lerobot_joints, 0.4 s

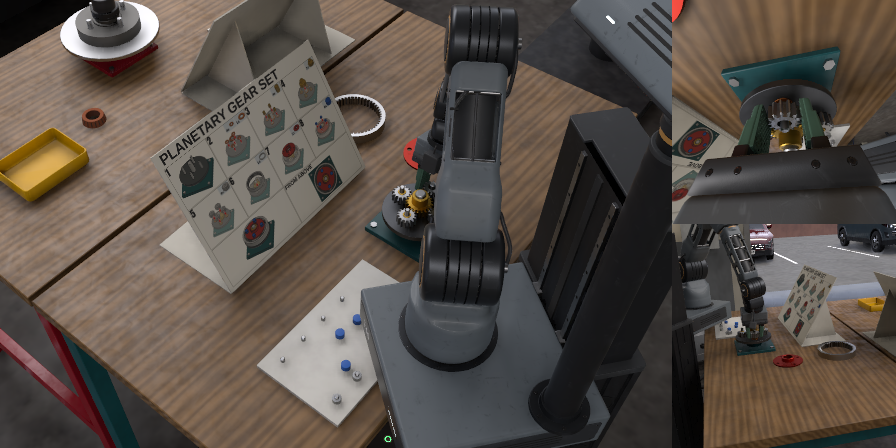R joints 107 35 116 11 42 24, -26 -356 77, 18 17 -97, -64 77 1, 38. Torso joints 586. Base. Camera 379 639 1189, -14 -64 -76, -98 20 0
{"j1.pos": 107.3, "j2.pos": 35.3, "j3.pos": 115.5, "j4.pos": 10.8, "j5.pos": 42.1, "j6.pos": 24.3, "grip.pos": 40, "t1.pos": 586.3, "forward.pos": 0.0, "left.pos": 0.0, "turn_left.pos": 0.0}

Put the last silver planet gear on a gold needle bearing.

{"j1.pos": 107.3, "j2.pos": 36.2, "j3.pos": 115.5, "j4.pos": 11.0, "j5.pos": 41.1, "j6.pos": 24.0, "grip.pos": 56, "t1.pos": 586.3, "forward.pos": 0.2, "left.pos": 0.0, "turn_left.pos": 0.0}
